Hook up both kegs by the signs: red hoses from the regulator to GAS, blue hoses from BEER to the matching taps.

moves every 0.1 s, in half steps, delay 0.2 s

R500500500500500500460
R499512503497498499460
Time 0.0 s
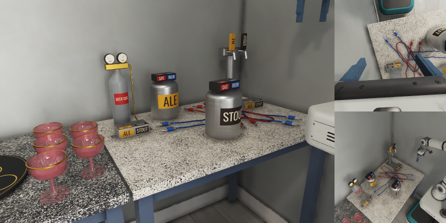C518 R636491479500600500408500462110e645404390

R499532507493496494460
R498558514488492492460
R496576520484490490460
R495590522481488487460
R494598525480486485460
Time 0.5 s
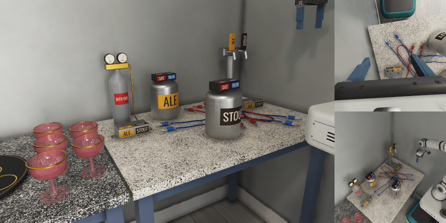C518 R635501481505600493410502457082e644405400

R494602525478486486460
R495604524478486486500
R497604523480486485500
R495604524480486485500
R495602524480486485500
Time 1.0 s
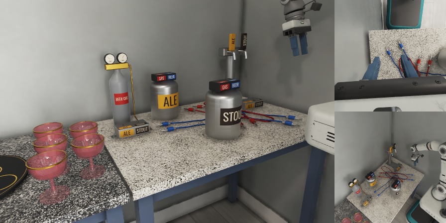C518 R634527487520595476416504446037e637414428

R495602524480484485500
R497602523480484485500
R496604521480486485500
R498604521480486485500
R499604518480484485500
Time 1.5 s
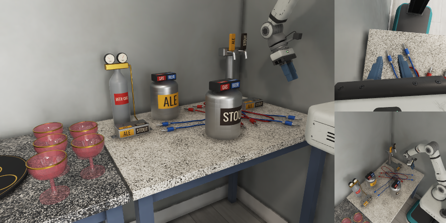C518 R633553493536586463424504435033e627433454

R504598514481484487500
R506590508483486486500
R509576505486490489500
R509560500487492491500
R506536499493494494500
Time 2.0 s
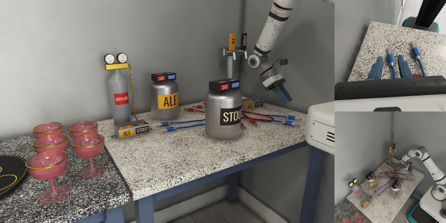C518 R634577496551573455433501426033e619457471

R504516498
hold
hold
hold
R507524492501488502500
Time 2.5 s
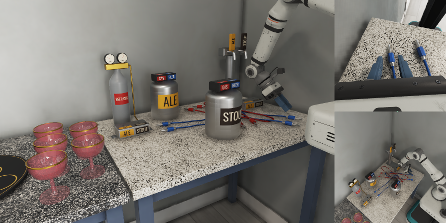C518 R635581496554571454435500424033e618462473

R515546484501478502500
R516548482
R511532491500492500500
R507520497
R504512498
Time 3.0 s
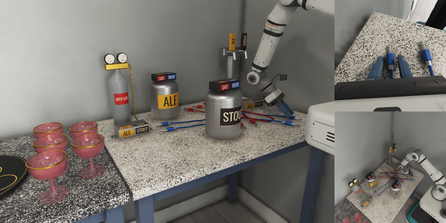C518 R637589493557571460443500418033e617466474

R500506500
R500506500501500502468
hold
hold
hold
hold
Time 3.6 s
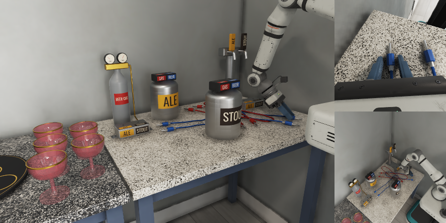C518 R638590493558571460443500418024e617466474

hold
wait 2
R501482497
R500458500503502501500
R495432509511504506500
R487424519522506514500
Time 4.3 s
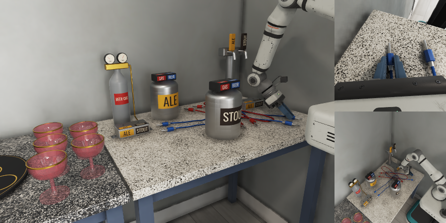C518 R637590493558571460443500418016e617466474

R478430530529508520500
R474442534531508521500
R470456540534508522500
R467466543535508524500
R467472543533508525500
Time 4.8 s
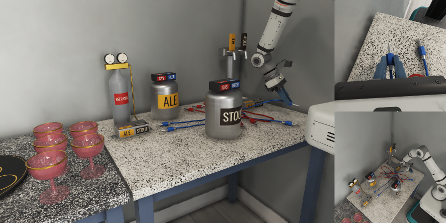C518 R633572499545585474438509422016e622444463

R466478546533508525500
R466482546533508525500
R464484547535510524500
R464486547535508524500
R460488549533508525500
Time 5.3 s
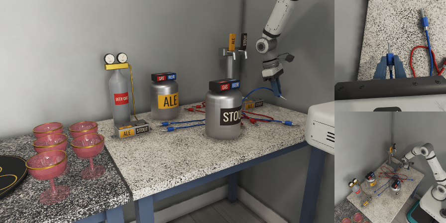C518 R625566511525597499430517431016e626435456

R460492549531508525500
R459496549531508525500
R457500550532508527500
R455502551532508527500
R458502552530508528500
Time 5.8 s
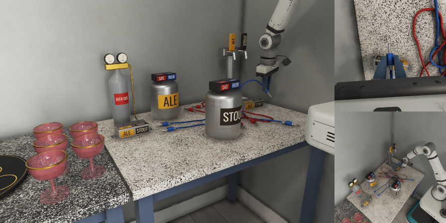C518 R615564523505597525421519441016e626433454

R459504549528506529500
R464504542526504528500
R468506536523504527500
R470506531520504526500
R474508529520502524500
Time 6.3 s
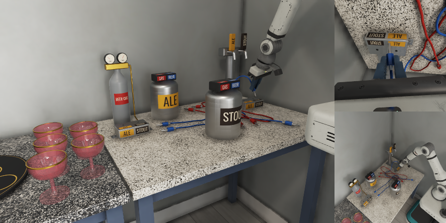C518 R604565535485586548414513450016e626437458

R478510525517502523500
R485510520516502521500
R489510514513502518500
R493508508510502513500
R497504503
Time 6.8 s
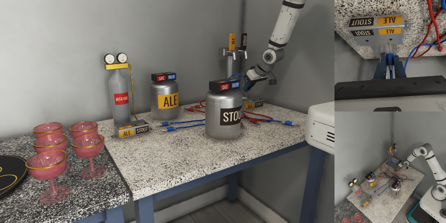C518 R599567541470574561411502454016e627442463

hold
R500500500
hold
hold
hold
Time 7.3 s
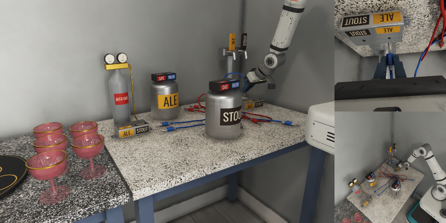C518 R598568542468570563411500454016e627444464

R499506498
R499514498501500502500
R499518498
R500516500
R500512500
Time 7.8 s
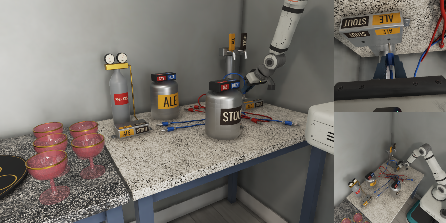C518 R598570542467570563411500454016e626445465

R500512500
R500508500
hold
hold
hold
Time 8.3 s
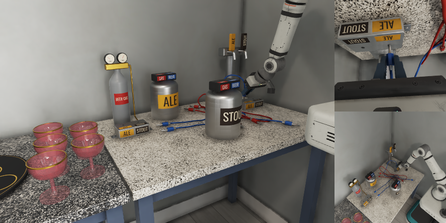C518 R598573542467570563411500454016e626447466

hold
R500512500
R500524500498498501500
R500534500495498498500
R501542497491500495500
R501548497
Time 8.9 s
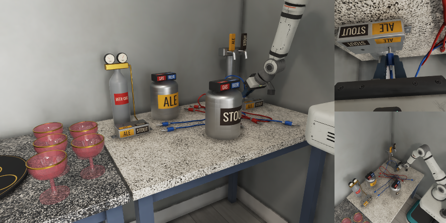C518 R598575542466570563411499453016e626449468

R501550497497500497500
R501550497495500498500
hold
hold
R499514498495500498500
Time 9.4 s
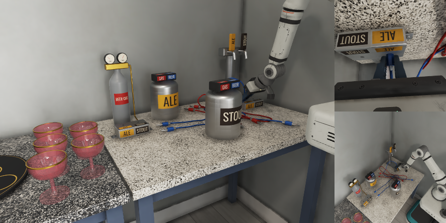C518 R598579542466569564411500454016e625453470

R500500500496500500500
R500496500
hold
hold
R500496500498500501517
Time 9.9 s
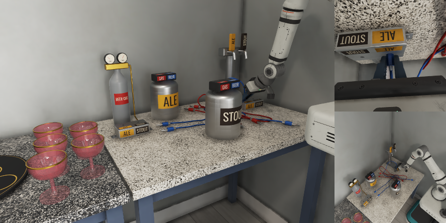C518 R598579542467570563411500454016e626452469

hold
hold
hold
hold
hold
hold
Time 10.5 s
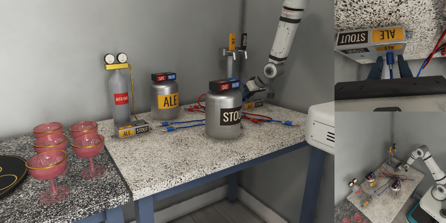C518 R598579542466570563411499454033e626452469

hold
R507484486
R515468469
R523450454500502500500
R523444450498506501500
R511446460494516505500
R497454473488526512500
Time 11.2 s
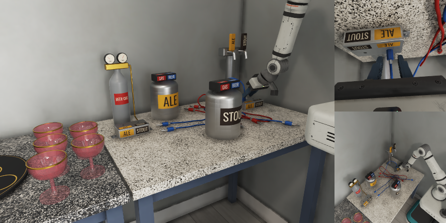C518 R601572535467570563411499454033e628442463

R482466484485532516500
R476474491485532516500
R471480493485532516500
R469482494485532516500
R467486495484532518500
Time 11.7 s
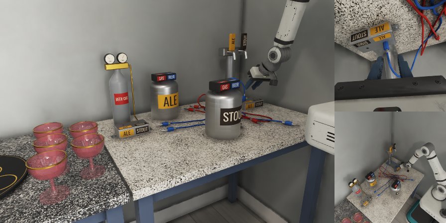C518 R599562530474574562404485477033e624434454

R465488496484530518500
R463490497484530518500
R462492498484530518500
R462494498484530518500
R461494500484530518500
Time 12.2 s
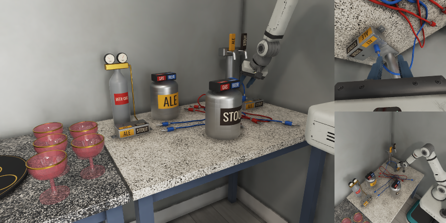C518 R590559529479578558405469507033e619432451

R460496498483530521500
R460496498483528521500
R462496498484528523500
R461496500486528522500
R459496501486528522500
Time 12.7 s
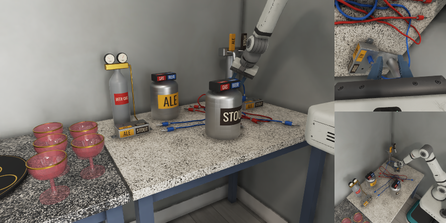C518 R581558529479582553415458533033e615433450

R459496501484526523500
R459496501484526523500
R461498500484526523500
R459500501485526524500
R459500501485526524500
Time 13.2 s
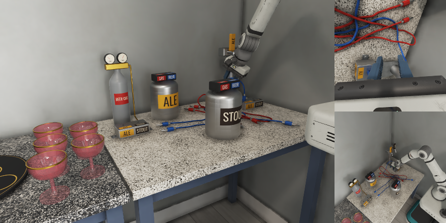C518 R570557529475585546438449559033e612435450

R457500502486526526500
R457500502486526526500
R457502502486526526500
R460504503483526525500
R460506503483526525500
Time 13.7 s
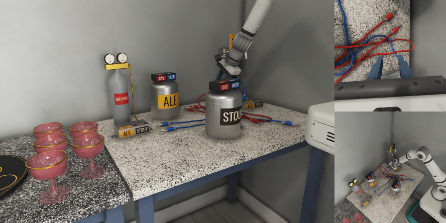C518 R560558529467585542465448578033e609438451

R460508503483528525500
R458510504486528526500
R460512505485526524500
R462518504485526524500
R460522505483526525500
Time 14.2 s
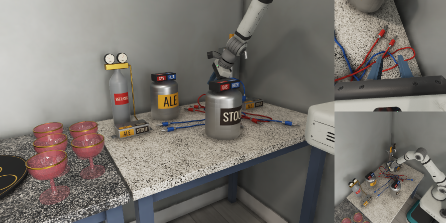C518 R550560530458582539496455589033e605443454

R460528505483528525500
R461530507483528525500
R465536505482528523500
R466538507484526523500
R468542506484526523500
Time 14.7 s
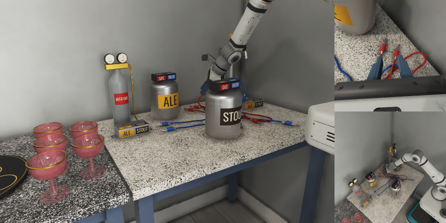C518 R540567531450578538526471592033e600451458

R470544507485528524500
R475542507484526523500
R478536505487524519500
R485528505490520516500
R488520503492516512500
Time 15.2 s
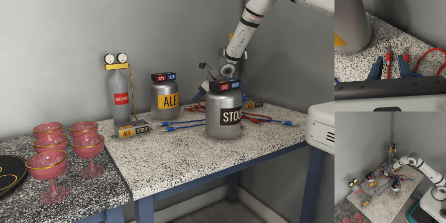C518 R533578533444573540550492586033e596462462

R495512502495508509500
hold
hold
hold
hold
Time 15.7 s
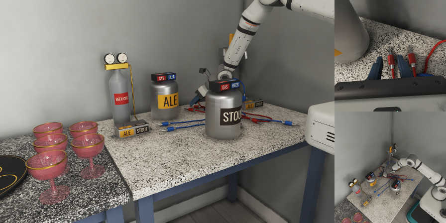C518 R531582533442570541558500581033e595465463

R495522504499494498500
R493544508499486498500
R491550509
R493534508
R493516503
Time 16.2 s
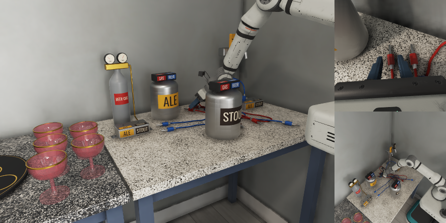C518 R530589535440571537553500585033e594471466

R496510502
R498504501
hold
hold
R498504501500500500468
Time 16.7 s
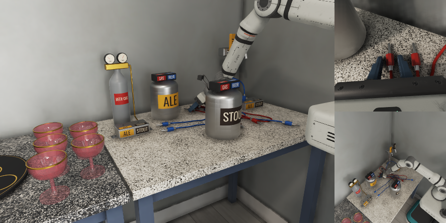C518 R529591535440571538553500585033e593474466

hold
hold
hold
hold
hold
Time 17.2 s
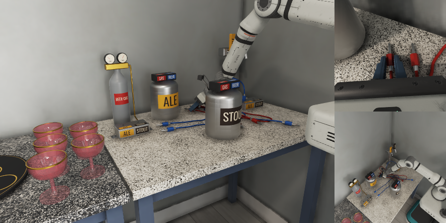C518 R529591535440571538553500585016e593474466

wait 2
R499484498
R499462498499498498500
R501444497506496493500
R503444497513492485500
R503446497519488478500
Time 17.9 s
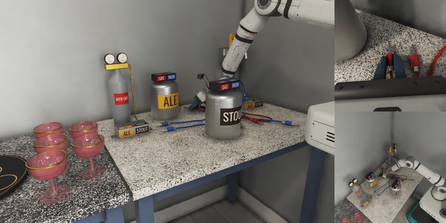C518 R528586535440571537553499585016e594469465

R504448498522486475500
R505450498523484474500
R503452497522484475500
R503454497521484473500
R501454497521484473500
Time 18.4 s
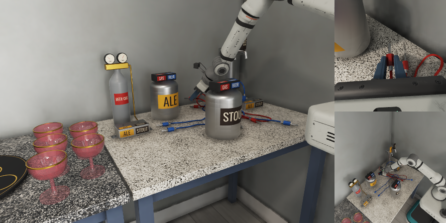C518 R529573534450575544540475588016e594458458

R501454497518482472500
R500456496518482472500
R501454497518482472500
R500454496517482470500
R496450495517480470500
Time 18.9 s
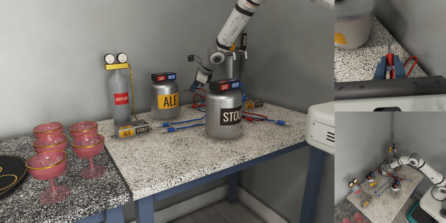C518 R530563534460577549521455587016e593451453

R496450495515480469500
R494450496515478469500
R491452495515478469500
R485450496515478469500
R481450493513478470500
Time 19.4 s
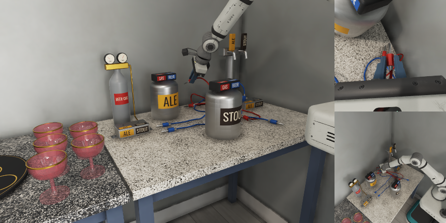C518 R529551533471579554493442581016e593445447

R478448490513478470500
R475448489513478470500
R470450487513476470500
R466452487510476469500
R463454486510476469500
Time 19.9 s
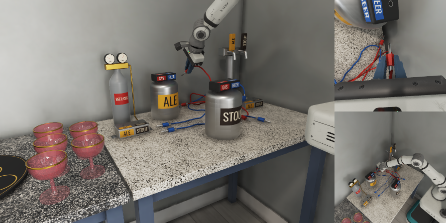C518 R523537531481578559459439568016e590441440

R462458484510478469500
R459462481511476471500
R455468479508476470500
R451474478508476470500
R449480479508476470500
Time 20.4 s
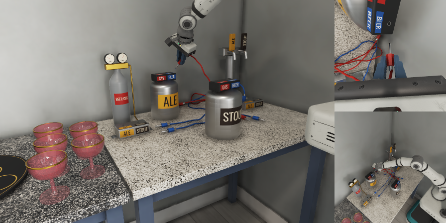C518 R514526527489577563431448551016e584442435

R451484478508474470500
R453490478508474470500
R453494478507474471500
R452500480506476469500
R455502483506476469500
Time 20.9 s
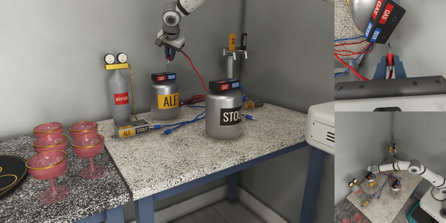C518 R501522522495575566411467531016e576449432

R459506483506476469500
R467508486507476471500
R475512487506480473500
R483512492504484480500
R489510494502488486500
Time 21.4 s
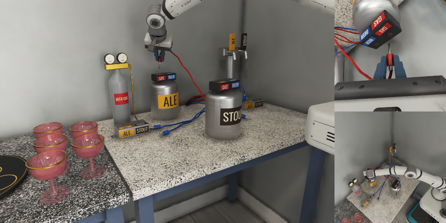C518 R491524518501572569401491511016e568459431

R495504498500492491500
hold
hold
hold
hold
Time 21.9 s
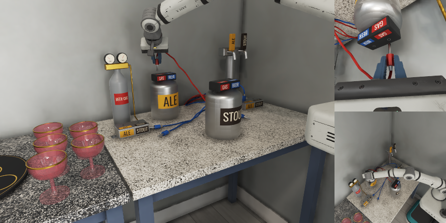C518 R489526517502572570400500503016e567462431

hold
R501506502502500499500
R499512503503500497500
R499518503
R498516501
R502514499
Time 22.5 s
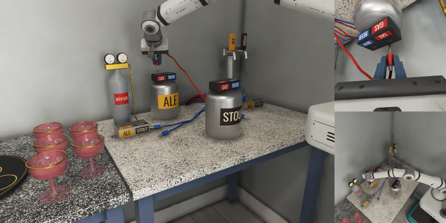C518 R489528517503571570400501503016e566463431

R502512499
R500508500
hold
hold
R500498500
